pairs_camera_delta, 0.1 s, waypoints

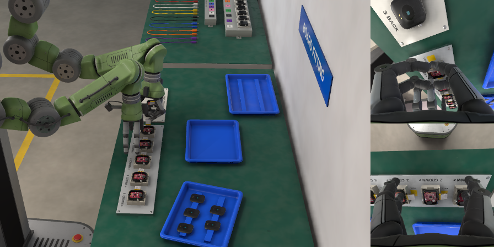R -176 51 1794, 1 86 52, 3 -52 86, 126, tips 18 -74 147, 18 74 147, -18 75 146, -18 -74 147. L -130 -15 1899, -8 93 37, 92 21 -33, 0, tips 0 0 147, 18 -11 108, -18 -11 108, -18 12 108. Base. Camera 1883, 0 -83 -55

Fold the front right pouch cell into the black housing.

R: position x=-1 y=+1 z=+0 rotation rx=-0.4 ry=+0.1 rz=+0.3 index index_x=+0 index_y=+0 index_z=+0 middle middle_x=+0 middle_y=-1 middle_z=+0 ring ring_x=+0 ring_y=+0 ring_z=+0 | L: position x=+0 y=+1 z=-15 rotation rx=+0.0 ry=+0.0 rz=+0.1 grip=+1 thumb thumb_x=+0 thumb_y=+0 thumb_z=+0 index index_x=+0 index_y=+0 index_z=+0 middle middle_x=+0 middle_y=+0 middle_z=+0 ring ring_x=+0 ring_y=+0 ring_z=+0 | base forward=+0 left=+0 turn_left=+0.0
